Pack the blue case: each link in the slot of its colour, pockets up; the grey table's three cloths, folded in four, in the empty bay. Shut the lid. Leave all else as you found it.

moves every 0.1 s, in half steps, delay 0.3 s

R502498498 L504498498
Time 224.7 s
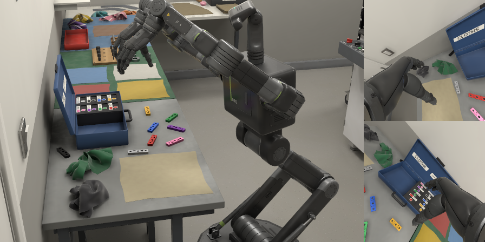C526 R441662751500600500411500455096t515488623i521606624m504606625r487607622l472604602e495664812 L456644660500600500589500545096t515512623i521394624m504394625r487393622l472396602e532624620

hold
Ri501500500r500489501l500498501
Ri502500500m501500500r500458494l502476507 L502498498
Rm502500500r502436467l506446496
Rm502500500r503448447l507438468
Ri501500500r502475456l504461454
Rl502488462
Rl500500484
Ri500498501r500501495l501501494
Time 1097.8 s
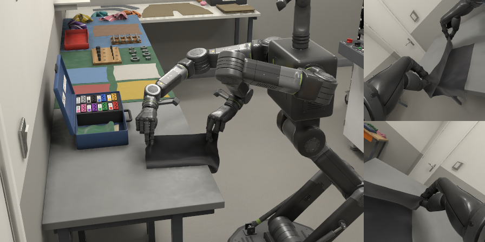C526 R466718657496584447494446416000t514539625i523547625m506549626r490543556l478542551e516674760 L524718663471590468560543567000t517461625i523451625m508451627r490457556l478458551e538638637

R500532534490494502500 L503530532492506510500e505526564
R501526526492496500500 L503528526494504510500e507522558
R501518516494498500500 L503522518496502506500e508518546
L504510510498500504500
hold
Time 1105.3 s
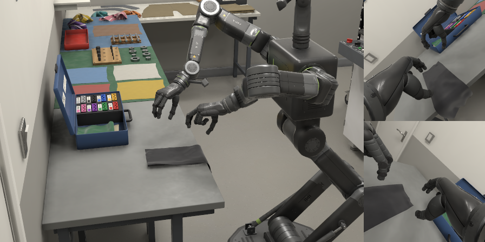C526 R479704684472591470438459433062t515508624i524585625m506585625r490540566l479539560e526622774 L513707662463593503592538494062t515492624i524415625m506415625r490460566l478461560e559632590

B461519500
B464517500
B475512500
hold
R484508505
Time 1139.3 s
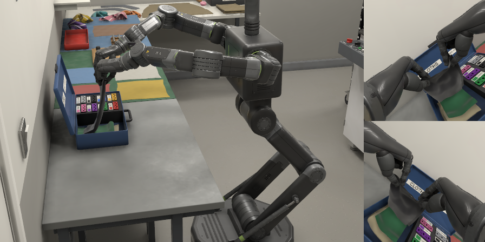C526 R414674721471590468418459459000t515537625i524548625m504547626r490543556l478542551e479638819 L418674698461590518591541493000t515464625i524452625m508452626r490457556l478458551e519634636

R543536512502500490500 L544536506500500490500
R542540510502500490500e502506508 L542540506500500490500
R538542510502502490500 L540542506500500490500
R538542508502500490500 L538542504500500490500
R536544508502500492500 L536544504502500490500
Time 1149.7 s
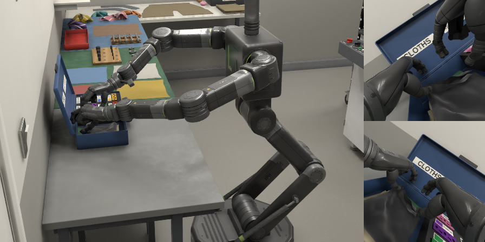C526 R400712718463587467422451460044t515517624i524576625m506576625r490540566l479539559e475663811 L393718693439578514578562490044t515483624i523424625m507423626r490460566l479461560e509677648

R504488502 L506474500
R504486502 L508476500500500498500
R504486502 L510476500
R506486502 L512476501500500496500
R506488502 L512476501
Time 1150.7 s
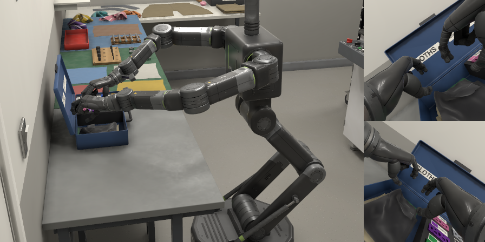C526 R402706719462587467422451460044t515517624i524576625m506576625r490540566l479539559e475660813 L395708693441579514579560491044t515483624i523424625m507423626r490460566l479461560e509668645

hold
hold
R505490514502496500500 L508496510500500494500t500494500i500505500m500506499
R509482528506492500500 L513496521503500488500t500489500i500510500m500512499
R512470547508486502500 L516498535503500484500t500488500i500511500m500512500
R513466559510482502500e518442547 L518504543503500480500t500489500i500511500m500511500
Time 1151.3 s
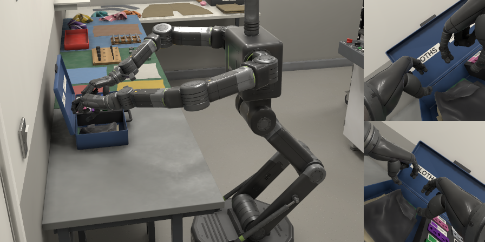C526 R402706719463587467423451460044t515517624i524576625m506576625r490540566l479539559e475659814 L395707693442580514580560491044t515483624i523424625m507423626r490460566l479461560e509666644

R515464565512478503500e522426545 L516510553503500482500t500491500m500505500
R515466565510478502500 L511516559503500484500t500497500m500505500
R513474567508476500500 L507526560503500488500t500497500i500504500
R511478567506476498500 L501528560500500490500t500497499i500502500m500502500
R509478568504476498500 L500538554500500492500t500499500m500501500
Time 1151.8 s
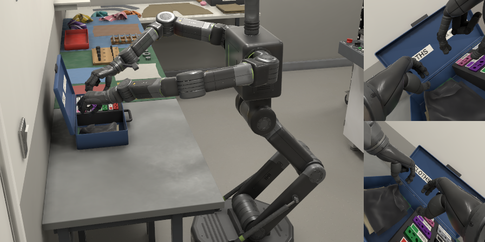C526 R405699732465588469431453445044t515517625i524576625m506576625r490540566l479539559e479648824 L399708704454587517587548492014t515467624i524439625m507439625r490460566l479461560e506657649

R509480570502476500500e525422489 L500542544t500496499i500501499m500503499
R509484570502474498500e520464509 L501546528502500498500t500491498i499504499m499505498r500500497l500500498
R511492567504476496500e513496525 L501542518t500499500i500500501m500501500r501500500l500499500
R509500556504480496500e509508524 L500530508t500497499i500502500m500501500r500500499l500500499
R508502540502484498500e503510516 L502518504t499505501i501498500m500497501r500500502l500500501
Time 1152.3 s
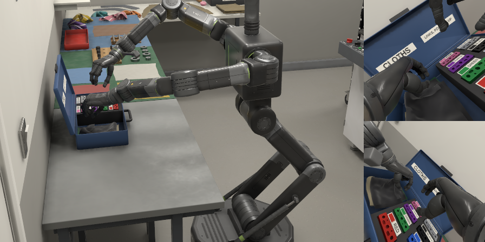C526 R406694750472589465444455430044t515517625i524576625m506576625r490540566l479539559e486628828 L399718717460590518591541493007t516464624i523442625m507442625r490460566l479461560e501660660

R507504520 L502506500500498500500i500499500
hold
L502498498500500500500t500502501
hold
hold
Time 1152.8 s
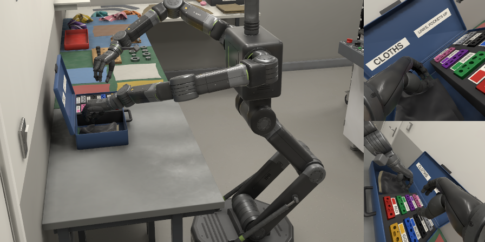C526 R408694761478591463453458422044t515517625i524576625m506576625r490540566l479539559e488628833 L398724719461590518591541493007t515464624i524442625m506442625r490460566l479461559e500666663

hold
R502496498
R502496496 L502496496
R502496494
R502496496
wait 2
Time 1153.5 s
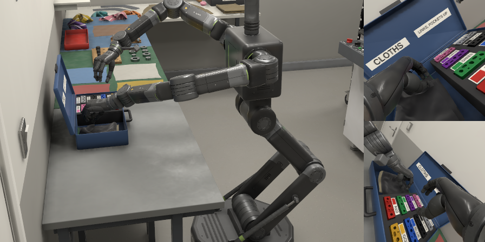C526 R408694761478591464453458422044t515517625i524576625m506576625r490540566l479539559e488628833 L398724719461590518591541493009t515465625i523441625m506441625r490460566l479461559e500666664

L504502498
L504508498
L502514498
L502516498
L498514498
L496508498
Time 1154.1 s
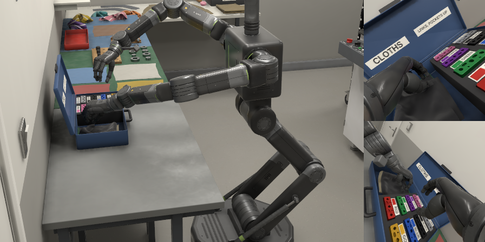C526 R408694761478591464453458422044t515517625i524576625m506576625r490540566l479539559e488628833 L399726719461590518591541493009t515465625i523441625m506441625r490460566l479461559e500667663

L490502498e495496518
L486500495
L484498495
L484498495
L484498495
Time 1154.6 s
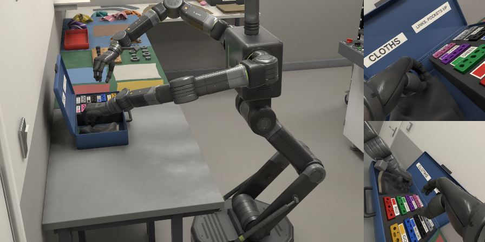C526 R408694760478591464453458422044t515517625i524576625m506576625r490540566l479539559e488628833 L397729719461590518591541493009t515465625i523441625m506441625r490460566l479461559e500669666

L484496495
L486494495
L488492497
L490486496
L492482494m501494502
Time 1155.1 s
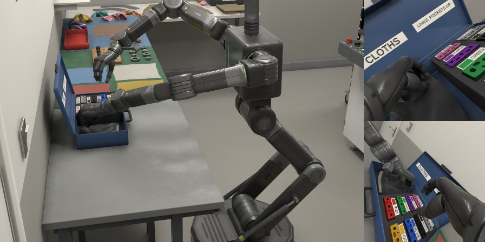C526 R408694760478591464453458422044t515517625i524576625m506576625r490540566l479539559e488628833 L392729718461590518591541493008t515465625i523441625m506442625r490460566l479461559e498668671

L496480494m501492503
L500478494m501491503
L504478492m500491503
L506478492m500491503
L508478494
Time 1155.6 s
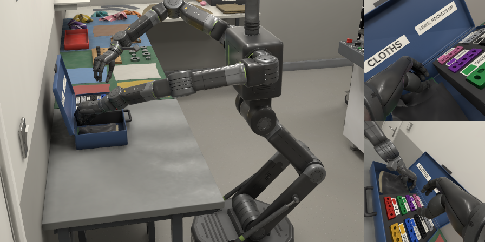C526 R408694761478591464453458422044t515517625i524576625m506576625r490540566l479539559e488628833 L390726718461590518591541493007t515465625i523441625m506446624r490460566l479461559e497667674

L508476496
L510478498m500501500
L510478496m500504499
L508478496m500505499
L508480498m500503499
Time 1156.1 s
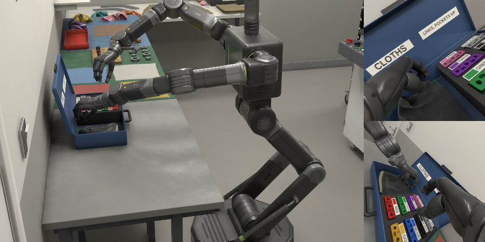C526 R408694760478591464453458422044t515517625i524576625m506576625r490540566l479539559e488628833 L391721717461590518591541493011t515465625i523441625m506436627r490460566l479461559e498663671

L506488498
hold
hold
L508492492498504504500t500502500i500498500m500497500
L513486487498510506500t500508500i500492500m500492500
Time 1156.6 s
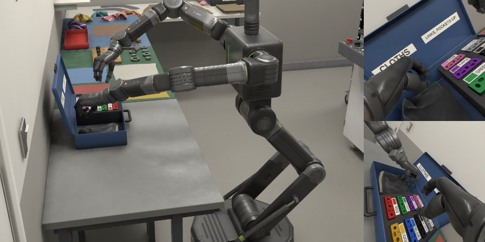C526 R408694760478591464453458422044t515517625i524576625m506576625r490540566l479539559e488628833 L392717717461590518591541493009t515465625i523441625m506441626r490460566l479461559e498660668

L517482481498512508500t500513500i500487500m500487500e510492466
L519480481498514510500t500512500i500488500m500489500e512496462
L521480483497516512500m500493500e512502460
L519482481497516512500
L519484481498516510500
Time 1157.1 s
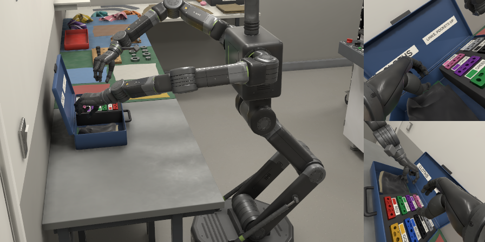C526 R408694760478591464453458422044t515517625i524576625m506576625r490540566l479539559e488628833 L394715714458589519588545487027t515474625i523432625m506432625r490460566l479461559e499659664

L519484481498516510500
L521490479500518510500
L521498477500518510500
L521506475500516510500
L519508475502516510500
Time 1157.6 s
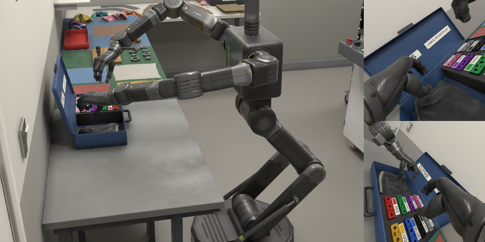C526 R408694760478591464453458422044t515517625i524576625m506576625r490540566l479539559e488628833 L398711710453585523581552473037t515479625i523427625m506427625r490460566l479461559e504659653

L521512475502518508500
L519512475502518508500
L517514477500516508500
L515518483502514508500
L511526488
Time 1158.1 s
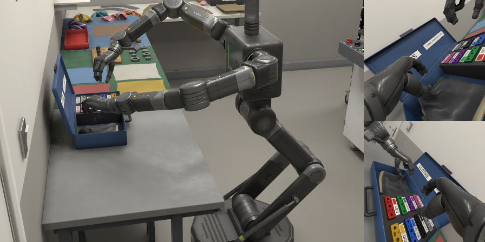C526 R408694760478591464453458422044t515517625i524576625m506576625r490540566l479539559e488628833 L403713704450581530571558461037t515479625i523427625m506427625r490460566l479461559e509666644

L504534494500504502500
L500528500
L498516502
L500508502
L502500500
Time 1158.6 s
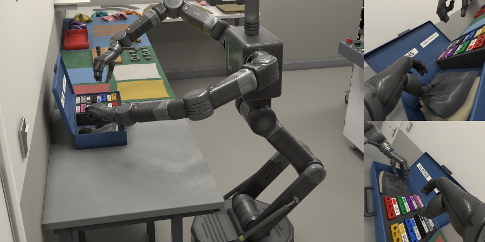C526 R408694760478591464453458422044t515517625i524576625m506576625r490540566l479539559e488628833 L405719701449579534565562456037t515479625i523427625m506427625r490460566l479461559e512673642

hold
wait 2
L498500502
L494504504
L490506508
L490506510
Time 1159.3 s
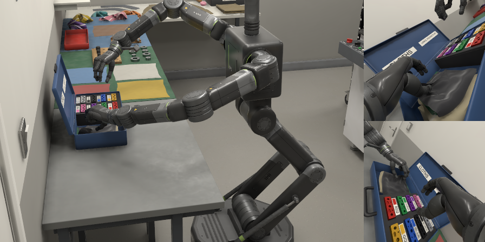C526 R408694760478591464453458422044t515517625i524576625m506576625r490540566l479539559e488628833 L404721702449579534565562456037t515479625i523427625m506427625r490460566l479461559e512675643

L489506512
L490506510
L487504511
L487502511
L487500511
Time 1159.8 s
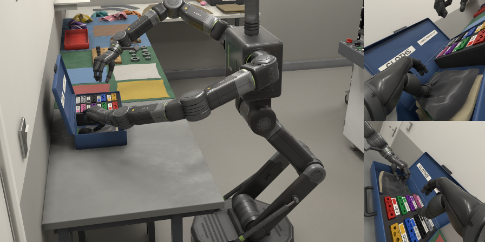C526 R408694760478591464453458422044t515517625i524576625m506576625r490540566l479539559e488628833 L401723704449579534565561456037t515479625i523427625m506427625r490460566l479461559e509676647

L489500512
L489500514
L489500512
L489500514
L489500512
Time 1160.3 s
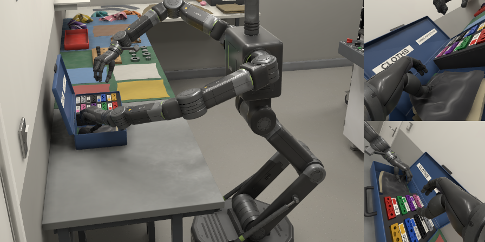C526 R408694760478591464453458422044t515517625i524576625m506576625r490540566l479539559e488628833 L398724707449579535565561456037t515479625i523427625m506427625r490460566l479461559e506677653

L491500512
L494500510
hold
hold
hold
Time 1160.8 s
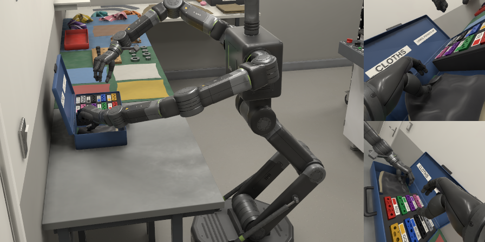C526 R408694760478591464453458422044t515517625i524576625m506576625r490540566l479539559e488628833 L394725710449579534565561456037t515479625i523427625m506427625r490460566l479461559e504678659

hold
L500498502500502500500
L498498504500504500500
L498498508500506500500
L498498510500506500500
L498498510500508500500
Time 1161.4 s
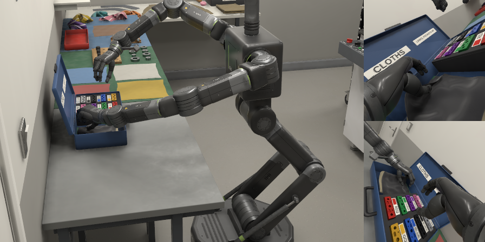C526 R408694760478591464453458422044t515517625i524576625m506576625r490540566l479539559e488628833 L394725711449579535565561456037t515479625i523427625m506427625r490460566l479461559e503678660

L498498510500508500500
L496498510500508500500
L495500512500508500500
L497500514500508500500
L499498514500506500500
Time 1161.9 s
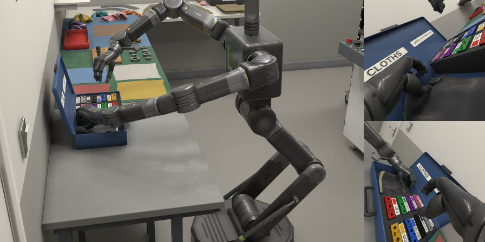C526 R408694760478591464453458422044t515517625i524576625m506576625r490540566l479539559e488628833 L392725714452579538562561451037t515479625i523427625m506427625r490460566l479461559e501678667

L500496510500504502500
L502496504e499518566
L506496502500502500500e502514548
Le501506520
hold
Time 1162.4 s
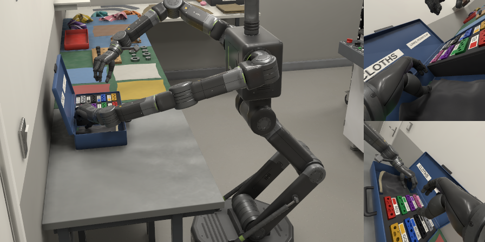C526 R408694761478591464453458422044t515517625i524576625m506576625r490540566l479539559e488628833 L390726717454579540559561448037t515479625i523427625m506427625r490460566l479461559e499680680

hold
hold
hold
L504490496502498500500t500502500i500498500m500498500e496480450
L508482494502496500500t500508500i500492500m500492500e498462410
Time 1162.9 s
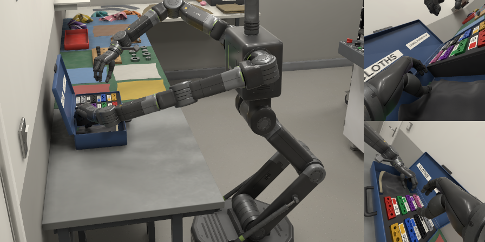C526 R408694760478591464453458422044t515517625i524576625m506576625r490540566l479539559e488628833 L391726718454579541559561447037t515479625i523427625m506427625r490460566l479461559e499682686

L517468489500492500500t500510500i500490500m500490500e505450392
L523460489500488500500e510454406
L523454489500484500500
L524456491500480498500
L522456491498478498500
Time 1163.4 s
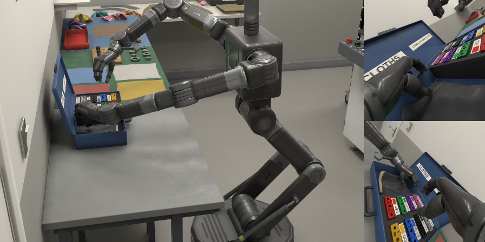C526 R408694760478591464453458422044t515517625i524576625m506576625r490540566l479539559e488628833 L392722716453579539561561450053t515487625i523419625m507419626r490460566l479461559e499675671

L522460491498478498500
L522462491498476496500
L522462491498476496500
L520460491498476496500
L521462489498476498500
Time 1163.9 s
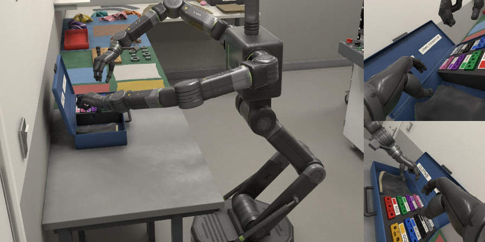C526 R408694761478591464453458422044t515517625i524576625m506576625r490540566l479539559e488628833 L397711714448580529570560462057t515489625i523417625m507417626r490460566l479461559e504668654

L519462489498476498500
L518462491498476496500
L514460491498476496500
L512460493500476496500
L510462494500476496500
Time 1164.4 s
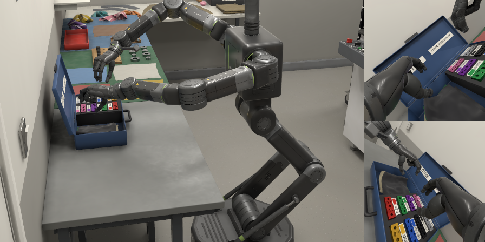C526 R408694760478591464453458422044t515517625i524576625m506576625r490540566l479539559e488628833 L401702711445582516579557477057t515489625i523417625m507417626r490460566l479461559e507666648

L508462494500476494500e491470514
L508460492498476494500e491466516
L508460492498476494500e491470518
L506466494498478496500e489478522
L506470494500482496500e491480518
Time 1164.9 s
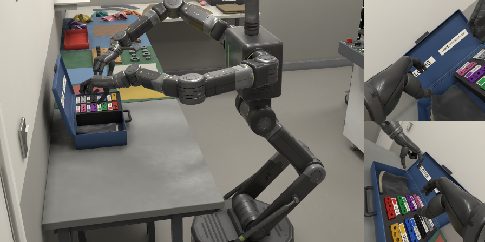C526 R408694760478591464453458422044t515517625i524576625m506576625r490540566l479539559e488628833 L403693709447584505584554495057t515489625i523417625m507417626r490460566l479461559e506661648

L504476496500486498500
L504482496500490498500
L504488496
hold
hold
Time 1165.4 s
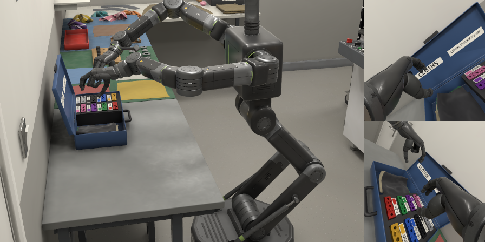C526 R408694760478591464453458422044t515517625i524576625m506576625r490540566l479539559e488628833 L404686707449586496586551508057t515489625i523417625m507417626r490460566l479461559e504655652

hold
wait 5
R514496503498502502500 L496484498500496502500
R530494511e518512541 L488468497
R545492520496504504500 L478450497500494504500
R553490524494506506500 L474440497498492506500
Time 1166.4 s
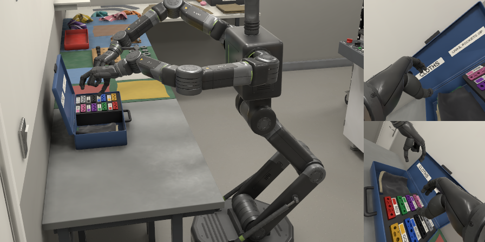C526 R408694761478591464453458422044t515517625i524576625m506576625r490540566l479539559e488628833 L405685707450586495586550509057t515489625i523417625m507417626r490460566l479461559e504654653

R559490525492506506500 L468438495498490506500
R559492525494506506500 L464444492500492506500
R561496525492508506500 L455456488500494504500e488482541
R563500523492508506500 L447470488500496504500e488486547
R563506523492508506500 L439482487500498504500
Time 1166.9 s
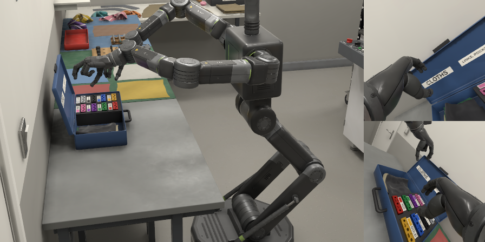C526 R419693766473588460452452427044t515517625i524576625m506576625r490540566l479539559e496631847 L397672706447585490583553514057t515489625i523417625m507417626r490460566l479461559e502650658

R561508521492508508500 L437490487500500506500
R563512521490510508500 L435496485
R561512519490508508500 L441502487500500504500
R555512517490508508500 L458510490500500504500
R547512514492506508500 L474516493
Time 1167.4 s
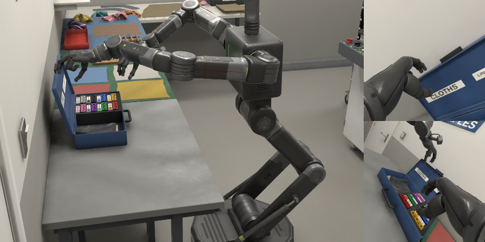C526 R434694773465583456449444435044t515517625i524576625m506576625r490540566l479539559e510642864 L382667703445583489581556516057t515489625i523417625m507417626r490460566l479461559e498648671

R539512514492506508500 L486516493
R532510509494506506500 L494514496
R526508509494504506500 L500512498
R518502507496502504500 L502508498
hold
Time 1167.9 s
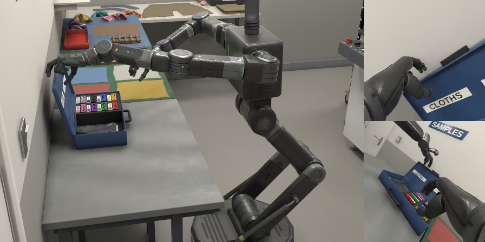C526 R445697777457576452449435443044t515517625i524576625m506576625r490540566l479539559e524659874 L373670701444582489581557516057t515489625i523417625m507417626r490460566l479461559e496651686

hold
hold
L504504498
L504510498
L504518496
L504520496
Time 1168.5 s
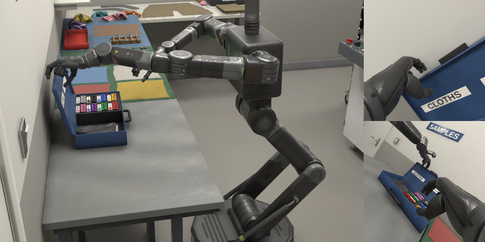C526 R448698778454574451449433445044t515517625i524576625m506576625r490540566l479539559e528663876 L373672701444582489580557516057t515489625i523417625m507417626r490460566l479461559e496652688

L504522498
L502522498
L502518498
L504512498
L502514498
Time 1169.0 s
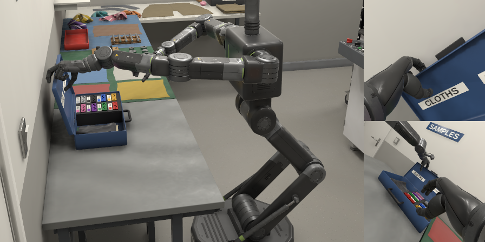C526 R448698778454574451449433445044t515517625i524576625m506576625r490540566l479539559e528663876 L373677701444582489580557516057t515489625i523417625m507417626r490460566l479461559e496655686

hold
Lr500501499
hold
hold
L504508498502500500500t500495500i500506500m500505500
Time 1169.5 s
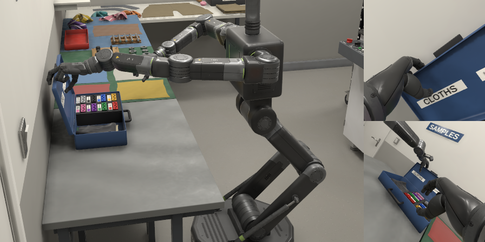C526 R448698778454574451450433445044t515517625i524576625m506576625r490540566l479539559e528663875 L373678701443581488580558515057t515489625i523417625m507417626r490459567l479461559e496656686

L510506498t500492500i500510500r500500499
L518500501502500502500t500495500i500505500m500505500
L526494501t500496500i500499500m500505500e504488454
L532492503500500504500t500496500i500499500m500505500
L534490504500500504500t500498500i500503500m500501500
L532490503500500504500t501493499i500507500m500502499r500500498l500500498
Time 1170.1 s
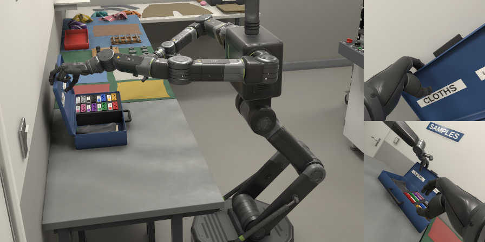C526 R448698778455574451449433445044t515517625i524576625m506576625r490540566l479539559e528663875 L375678702442581488579559516048t515483625i524420625m506422626r490460566l479461559e496656681

L532490503500500504500t501487497i499510499m500505498r500500497l501500497
L532494503500500506500t501484497i499510499m500507498r500500497
L532496503500502506500t501486496i499510498m500508498r500500497l501499497
L532498503500502504500t499509502i501501501m500498502r500500502l500500502
L532498503498500504500m500495502r500500502e507494476
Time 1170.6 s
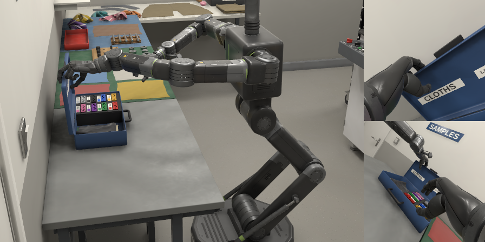C526 R448698778454574451449433445044t515517625i524576625m506576625r490540566l479539559e528663875 L382676703439578487577562515031t516473623i523425625m506428624r490460564l479461557e498654670

L530498503498500504500l500501504
L530500503500500506500i500498500m500498500r500500502l500500502
L532500503500500506500
L532502503500500506500
L532502503500500506500i500501500
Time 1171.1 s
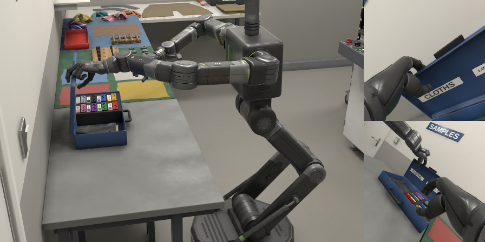C526 R448698778455574451449433445044t515517625i524576625m506576625r490540566l479539559e528663876 L390676704436575487574566514036t515478624i524427626m506427625r490460565l479461559e500653663

L532504503500500506500
L530504501498500506500
L528502503e504496490
L518500501500500502500
hold
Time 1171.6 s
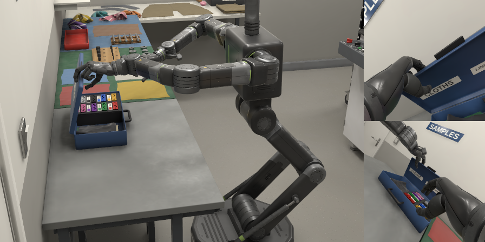C526 R448698778454574451449433445044t515517625i524576625m506576625r490540566l479539559e528663876 L397677706432572487570570514037t515479624i524427626m506427625r490460566l479461560e502655657

hold
hold
hold
L510500500500500502500
L518506501500500504500t501499500
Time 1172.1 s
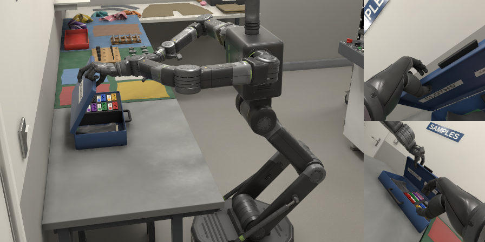C526 R448698778454574451449433445044t515517625i524576625m506576625r490540566l479539559e528663875 L400677706431571486569571514038t514480624i524427626m506427625r490460566l479461560e503655656

L530512501500500508500
L536516504498500510500
L540520504498500510500
L540522506498500510500
L540522506499500512500e504520490
L538524506499500512500e504518492
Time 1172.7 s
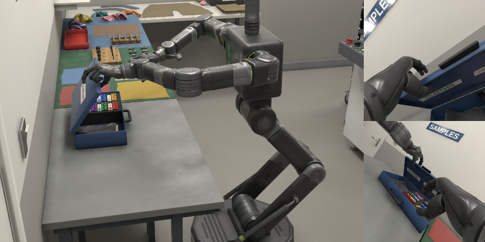C526 R448698778455574451449433445044t515517625i524576625m506576625r490540566l479539559e528663875 L404680707427567486566574513038t515480625i524427626m506427625r490460566l479461560e504658653

L538524504497500512500e504520494
L536526504498500510500e502520498
L536528504497500512500
L534530504497500512500
L532532503497500512500
